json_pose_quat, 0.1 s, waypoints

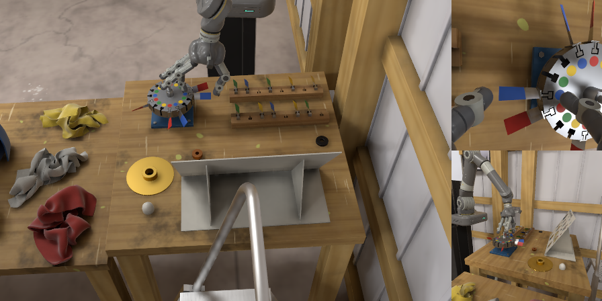R 558 -43 106, 23 -18 -96, 12 -97 21, 81, tips 0 -53 176, 30 121 160, 0 51 178, -30 123 158. Base. Camera 1717 162 1217, -63 -7 -77, -8 100 -3
{"arm": {"position": [0.558, -0.043, 0.106], "rotation": [0.099, 0.986, 0.072, 0.111], "gripper": 0.081, "thumb": [0.000, -0.053, 0.176], "index": [0.030, 0.121, 0.160], "middle": [0.000, 0.051, 0.178], "ring": [-0.030, 0.123, 0.158]}, "base": [0.000, 0.000, 0.000]}

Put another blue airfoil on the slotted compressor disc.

{"arm": {"position": [0.555, -0.003, 0.126], "rotation": [0.089, 0.969, 0.203, 0.105], "gripper": 0.084, "thumb": [0.000, -0.055, 0.176], "index": [0.030, 0.125, 0.157], "middle": [0.000, 0.053, 0.178], "ring": [-0.030, 0.125, 0.158]}}
